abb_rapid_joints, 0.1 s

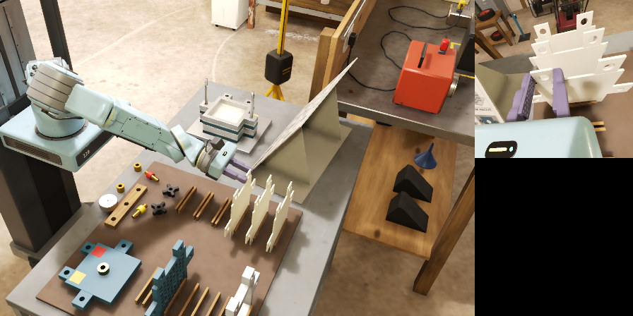R joints 46 60 54 109 16 -56 149, 731 -82 149, 98 0 -21, 0 -100 0, 27. Torso joints 541. Base. Camera 1027 -869 962, -28 69 -66, 91 40 4
MoveAbsJ [45.7,59.8,53.7,109.3,15.9,-56.4,149.0], vmax, fine, tool0;
g_MoveTo 26.7;
Set_torso [541.3];
Set_base [0.0,0.0,0.0];

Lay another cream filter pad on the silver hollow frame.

MoveAbsJ [45.7,59.5,53.8,109.3,16.0,-56.3,149.0], vmax, fine, tool0;
g_MoveTo 0.3;
Set_base [0.0,0.1,0.0];
